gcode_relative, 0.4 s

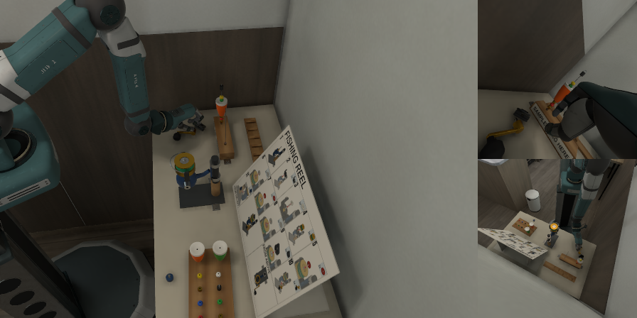R 575 30 85, 46 2 -89, 89 2 46, 8, tips 15 29 124, 16 61 125, 6 44 74. Base. Camera 162 -751 973, 39 50 -77, 81 -58 4

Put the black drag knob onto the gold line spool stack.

G91 G1 X11.4 Y44.8 Z-2.4 A-0.2 B-4.9 C4.6 S8.2
M100 (thumb) 0.1 -1.9 0.8
M100 (index) -0.3 6.2 0.6
M100 (middle) 0.3 0.0 0.9
